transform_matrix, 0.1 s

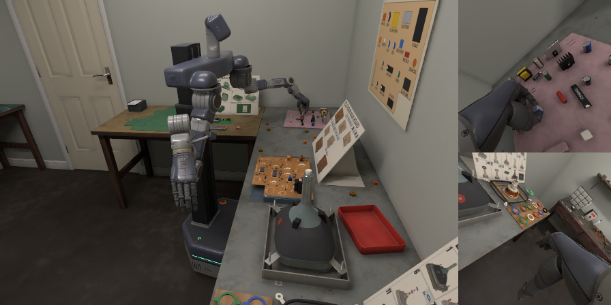R 201 -601 919, 0 0 -100, 50 -86 0, 96, tips 15 -12 123, 21 106 124, 4 106 125, -13 107 122, -28 104 102. L 365 704 777, 0 0 -100, -99 -11 0, 4, tips 15 -34 124, 16 -62 125, 7 -44 71, -10 -40 63, -21 -40 57. Base. Camera 607 -1210 1443, -36 81 -46, 93 37 -6
right matrix: 0.865 0.502 0.002 0.201 0.502 -0.865 0.000 -0.601 0.002 0.001 -1.000 0.919; gripper: 0.096; thumb: 0.015 -0.012 0.123; index: 0.021 0.106 0.124; middle: 0.004 0.106 0.125; ring: -0.013 0.107 0.122; little: -0.028 0.104 0.102
left matrix: 0.107 -0.994 0.000 0.365 -0.994 -0.107 -0.002 0.704 0.002 0.000 -1.000 0.777; gripper: 0.004; thumb: 0.015 -0.034 0.124; index: 0.016 -0.062 0.125; middle: 0.007 -0.044 0.071; ring: -0.010 -0.040 0.063; little: -0.021 -0.040 0.057
base: 0.000 0.000 0.000

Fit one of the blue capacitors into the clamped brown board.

right matrix: 0.865 0.502 0.002 0.201 0.502 -0.865 0.001 -0.601 0.002 0.000 -1.000 0.919
left matrix: 0.107 -0.994 0.000 0.365 -0.994 -0.107 -0.002 0.704 0.002 0.000 -1.000 0.789; gripper: 0.000; thumb: 0.017 -0.046 0.120; index: 0.018 -0.051 0.122; middle: 0.007 -0.044 0.069; ring: -0.010 -0.040 0.061; little: -0.020 -0.041 0.055
